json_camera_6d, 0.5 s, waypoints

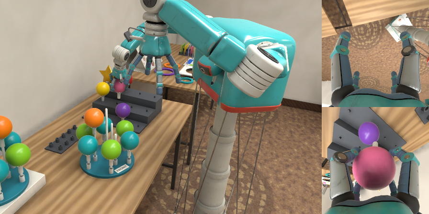R -234 -125 1613, -15 68 72, -82 -49 28, 81, tips 0 -51 123, 47 0 123, 0 44 123, -47 0 123. L -22 -73 796, -7 90 43, -25 -43 87, 126, tips 0 73 123, 73 0 123, 0 -73 123, -73 0 123. Base. Camera 1602, 7 -90 -43
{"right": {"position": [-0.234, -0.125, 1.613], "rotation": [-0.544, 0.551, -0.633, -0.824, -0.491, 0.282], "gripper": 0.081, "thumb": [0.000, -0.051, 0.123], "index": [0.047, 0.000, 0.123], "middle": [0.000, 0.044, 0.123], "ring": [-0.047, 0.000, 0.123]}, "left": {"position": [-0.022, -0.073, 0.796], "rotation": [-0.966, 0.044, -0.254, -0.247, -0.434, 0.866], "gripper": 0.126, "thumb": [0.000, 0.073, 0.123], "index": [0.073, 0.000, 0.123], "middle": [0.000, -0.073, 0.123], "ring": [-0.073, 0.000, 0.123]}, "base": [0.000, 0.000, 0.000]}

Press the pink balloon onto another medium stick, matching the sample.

{"right": {"position": [-0.221, -0.090, 1.446], "rotation": [-0.044, 0.651, -0.758, -0.943, -0.278, -0.184], "gripper": 0.067, "thumb": [0.000, -0.039, 0.123], "index": [0.025, 0.001, 0.119], "middle": [0.000, 0.024, 0.120], "ring": [-0.024, 0.001, 0.119]}, "left": {"position": [-0.022, -0.073, 0.796], "rotation": [-0.966, 0.045, -0.253, -0.247, -0.435, 0.866], "gripper": 0.126, "thumb": [0.000, 0.073, 0.123], "index": [0.073, 0.000, 0.123], "middle": [0.000, -0.073, 0.123], "ring": [-0.073, 0.000, 0.123]}, "base": [0.000, 0.000, 0.000]}
